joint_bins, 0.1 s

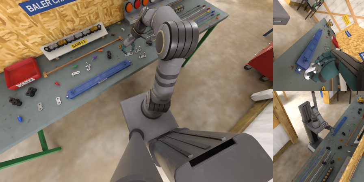R joints 28 14 16 102 35 70 -120, 451 7 103, 14 -2 -99, 0 100 -2, 33, tips 13 16 105, 20 62 105, 5 62 105. Torso joints 513. Base. Camera -8 138 579, 34 -14 -93, -37 -93 0

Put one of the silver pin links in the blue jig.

121 126 133 131 127 125 130 58 128 128 128 128 128 128 128 128 128 128 128 128 128
